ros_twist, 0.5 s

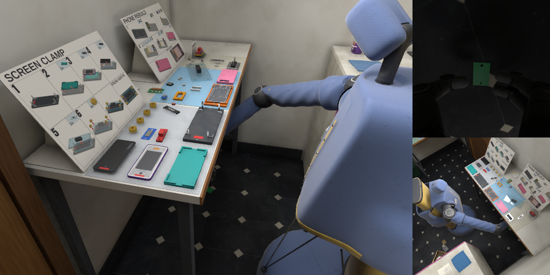R 803 -359 56, -1 1 -100, -5 -100 -1, 48, tips 0 -36 158, 15 34 160, -15 34 160. Base. Camera 107 823 1366, 42 -71 -56, -86 -51 0

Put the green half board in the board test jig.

twist: {linear: {x: 0.000, y: 0.000, z: -0.014}, angular: {x: 0.00, y: 0.00, z: 0.00}}
gripper: {position: 0.048}
thumb: {thumb_x: 0.000, thumb_y: 0.000, thumb_z: 0.000}
index: {index_x: 0.000, index_y: 0.000, index_z: 0.000}
middle: {middle_x: 0.000, middle_y: 0.000, middle_z: 0.000}
cmd_vel: {linear: {x: 0.000, y: 0.000}, angular: {z: 0.000}}
